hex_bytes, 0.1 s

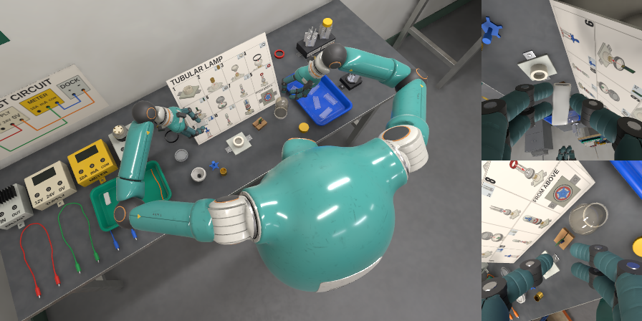R 138 875 640, -47 87 11, 87 48 -12, 17, tips 0 -18 146, 12 17 147, -12 17 147. L -198 901 525, 53 80 28, -22 -18 96, 17, tips 0 17 145, 12 -17 147, -12 -17 147. Base. Camera 1074, -4 92 39, 100 5 0

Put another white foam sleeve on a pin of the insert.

72970E88A8977F2831DC68008008008008008008008008007298338C07CD77D87CE1680080080080080E802800800800800800800
